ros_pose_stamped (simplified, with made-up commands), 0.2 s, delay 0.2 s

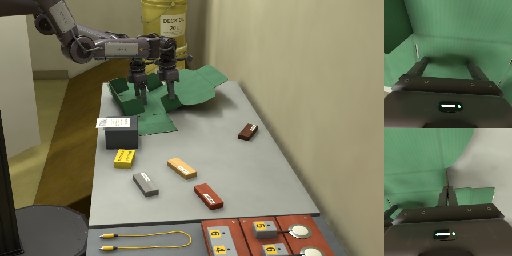R 575 -162 77, 12 -1 -99, -12 -99 -1, 3. L 516 13 15, 9 -1 -100, -13 -99 0, 100. Base. Camera -218 -1753 776, 44 79 -43, 88 -48 3
right_pose: {position: {x: 0.5755, y: -0.1623, z: 0.0774}, orientation: {x: 0.996, y: -0.062, z: 0.062, w: 0.000}}
right_gripper: {position: 0.0029}
left_pose: {position: {x: 0.5163, y: 0.0134, z: 0.0154}, orientation: {x: 0.997, y: -0.066, z: 0.044, w: 0.003}}
left_gripper: {position: 0.0998}
base: {forward: 0.0000, left: 0.0000, turn_left: 0.000}

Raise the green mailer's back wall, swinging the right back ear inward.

right_pose: {position: {x: 0.5234, y: -0.1557, z: 0.0771}, orientation: {x: 0.997, y: -0.059, z: 0.044, w: 0.002}}
right_gripper: {position: 0.0030}
left_pose: {position: {x: 0.5125, y: 0.0149, z: 0.0006}, orientation: {x: 0.997, y: -0.062, z: 0.043, w: 0.002}}
left_gripper: {position: 0.1000}
base: {forward: 0.0000, left: 0.0001, turn_left: 0.000}
